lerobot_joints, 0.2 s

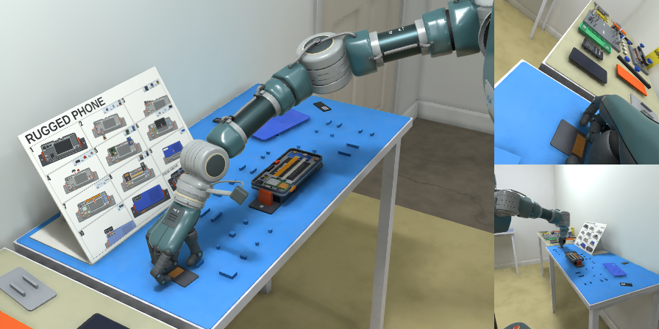R joints 74 8 -101 51 94 -34 -14, 664 97 2, 0 0 -100, 60 80 0, 28, tips 16 17 107, 16 76 107, 6 44 74, -10 40 66, -22 39 60. Torso joints 702. Base. Camera 456 1052 799, 7 -86 -50, -100 -6 -3
{"j1.pos": 74.3, "j2.pos": 8.2, "j3.pos": -101.0, "j4.pos": 51.0, "j5.pos": 94.4, "j6.pos": -33.6, "j7.pos": -13.6, "grip.pos": 29, "thumb_x.pos": 15.9, "thumb_y.pos": 17.1, "thumb_z.pos": 106.5, "index_x.pos": 16.1, "index_y.pos": 76.3, "index_z.pos": 107.4, "middle_x.pos": 6.1, "middle_y.pos": 43.7, "middle_z.pos": 74.1, "ring_x.pos": -10.0, "ring_y.pos": 40.2, "ring_z.pos": 66.3, "little_x.pos": -21.7, "little_y.pos": 39.1, "little_z.pos": 59.8, "t1.pos": 701.9, "forward.pos": 0.0, "left.pos": 0.0, "turn_left.pos": 0.0}

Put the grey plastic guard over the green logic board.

{"j1.pos": 73.3, "j2.pos": 7.7, "j3.pos": -100.7, "j4.pos": 49.7, "j5.pos": 94.4, "j6.pos": -33.3, "j7.pos": -14.7, "grip.pos": 29, "thumb_x.pos": 15.7, "thumb_y.pos": 17.2, "thumb_z.pos": 105.9, "index_x.pos": 16.1, "index_y.pos": 76.4, "index_z.pos": 107.4, "middle_x.pos": 6.1, "middle_y.pos": 43.6, "middle_z.pos": 73.4, "ring_x.pos": -9.8, "ring_y.pos": 40.3, "ring_z.pos": 65.8, "little_x.pos": -21.4, "little_y.pos": 39.4, "little_z.pos": 59.7, "t1.pos": 701.9, "forward.pos": 0.1, "left.pos": 0.1, "turn_left.pos": 0.0}
